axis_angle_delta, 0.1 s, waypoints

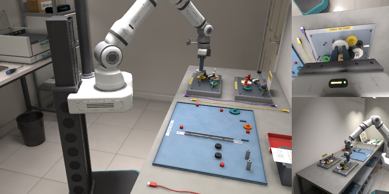R 579 231 116, -1 0 -100, 33 94 -1, 13. Base. Camera 174 -1234 615, 5 91 -42, 100 -5 0

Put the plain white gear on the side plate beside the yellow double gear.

position: 0.6 1.0 -1.7; rotation: 0.80 0.08 0.60 0.4; gripper: 0.0
base: 0.1 0.0 0.0
